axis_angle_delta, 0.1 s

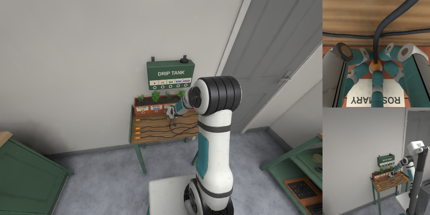R 662 3 53, 66 0 -75, 60 59 54, 25, tips 0 -21 146, 20 -8 146, 14 13 146, -10 19 147, -19 -6 146. Base. Camera 24 175 732, 72 -10 -68, -14 -99 0

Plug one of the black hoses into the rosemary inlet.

position: -0.3 0.0 -0.5; rotation: 0.05 -1.00 0.06 5.1; gripper: 3.0; thumb: 0.0 -0.3 0.0; index: 0.2 0.1 0.0; middle: -0.1 0.5 0.1; ring: -0.3 0.0 -0.2; little: -0.1 0.0 0.0
base: 0.0 0.0 0.0
